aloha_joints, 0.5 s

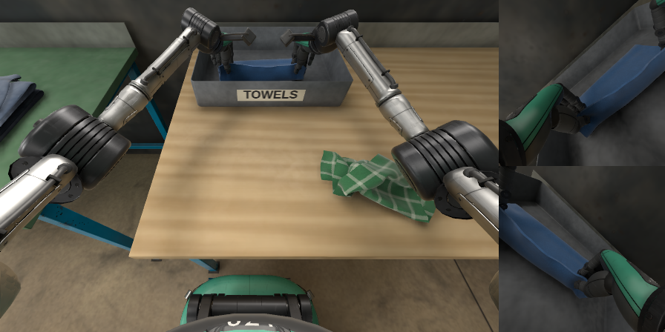R joints 73 16 -39 55 30 -54 14, 784 -153 60, 22 2 -97, 96 14 22, 0, tips 16 39 125, 22 54 127, 3 53 128, -12 47 121, -27 49 109. L joints 78 9 -49 51 27 -53 27, 784 69 62, 23 -4 -97, -96 12 -23, 1, tips 16 -36 125, 22 -53 126, 3 -51 127, -13 -47 122, -28 -49 109. Torso joints 180. Base. Head 0 45. Camera 168 0 410, 55 0 -84, 0 -100 0
[1.355, 0.154, -0.847, 0.888, 0.470, -0.931, 0.471, 0.01, 0.016, -0.036, 0.125, 0.022, -0.053, 0.126, 0.003, -0.051, 0.127, -0.013, -0.047, 0.122, -0.028, -0.049, 0.109, 1.277, 0.277, -0.683, 0.964, 0.529, -0.949, 0.252, 0.00, 0.016, 0.039, 0.125, 0.022, 0.054, 0.127, 0.003, 0.053, 0.128, -0.012, 0.047, 0.121, -0.027, 0.049, 0.109, 0.180, 0.000, 0.000, 0.000, 0.001, 0.781]

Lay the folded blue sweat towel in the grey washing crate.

[1.388, 0.111, -0.835, 0.802, 0.552, -1.051, 0.400, 0.00, 0.020, -0.075, 0.105, 0.018, -0.027, 0.114, 0.005, -0.037, 0.120, -0.013, -0.046, 0.122, -0.027, -0.050, 0.109, 1.314, 0.249, -0.691, 0.899, 0.576, -1.085, 0.214, 0.00, 0.020, 0.079, 0.103, 0.018, 0.028, 0.114, 0.005, 0.036, 0.119, -0.012, 0.047, 0.121, -0.027, 0.049, 0.109, 0.180, 0.000, 0.000, 0.000, 0.001, 0.781]
